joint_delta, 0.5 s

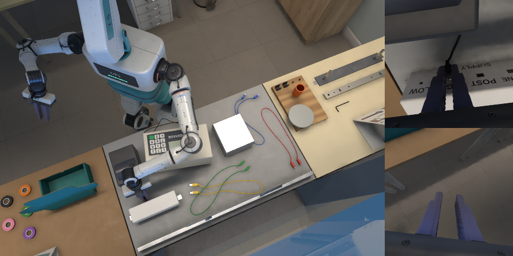R joints 38 69 -23 137 -115 104 40, 409 -332 210, 42 -11 -90, 13 -98 18, 24. L joints 80 39 -93 85 -114 80 94, 567 274 55, 20 20 -96, -71 71 0, 11. Torso joints 363. Base. Camera 594 564 1458, -31 -14 -94, -38 93 -1

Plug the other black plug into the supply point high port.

R508494497497500507499500 L513498482467511480476490 T498 B500500500
